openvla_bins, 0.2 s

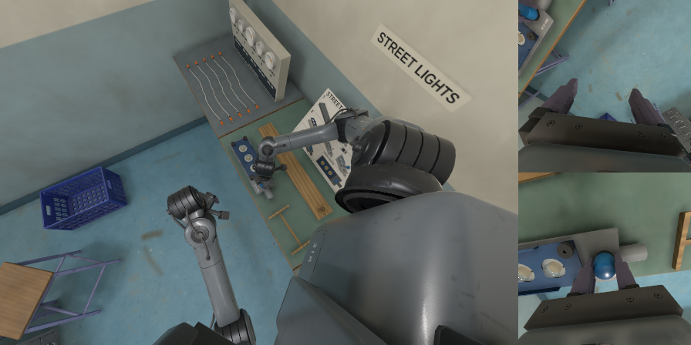R 24 51 910, 0 35 94, 50 81 -30, 36. L -184 148 659, 0 35 94, -42 85 -31, 94. Base. Camera 1726, 0 -35 -94

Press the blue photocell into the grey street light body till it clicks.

128 130 132 128 128 128 72 128 128 128 128 128 128 255 128 128 128
